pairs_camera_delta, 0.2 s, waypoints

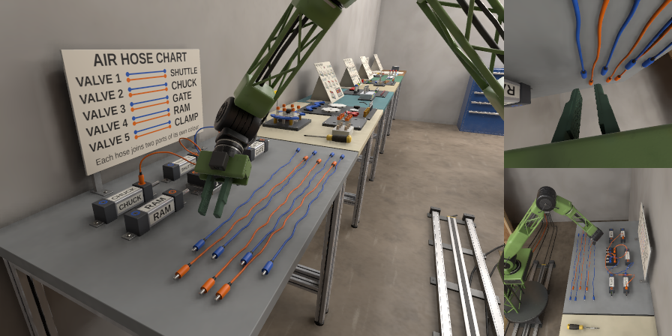R -88 98 609, -22 87 -44, 96 12 -26, 23. Base. Camera 371, 1 -93 -37

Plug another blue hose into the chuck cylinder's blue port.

position x=-1 y=+2 z=+1 rotation rx=-0.1 ry=+0.1 rz=+0.3 | base forward=+0 left=+0 turn_left=+0.0
